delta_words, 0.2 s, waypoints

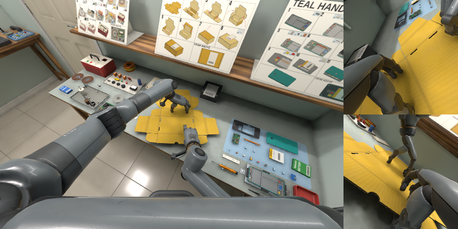R 84 651 312, 2 95 32, 2 -32 95, 28, tips 17 16 107, 27 77 109, 6 44 75, -13 40 67. L 50 653 500, 0 100 0, -100 0 -4, 75, tips 17 -2 123, 28 -95 125, 6 -92 123, -17 -94 121. Base. Head 0 54. Camera 1470, 0 81 59, 100 0 0

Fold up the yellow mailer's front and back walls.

R right 2 up 28 away 19 tipaway 0 close 1t500499500i500500500m500500500r500499500 L left 5 down 18 near 3 tipleft 2 open 1t500499501i500502500m500499501r500500500 B500500500 E500499
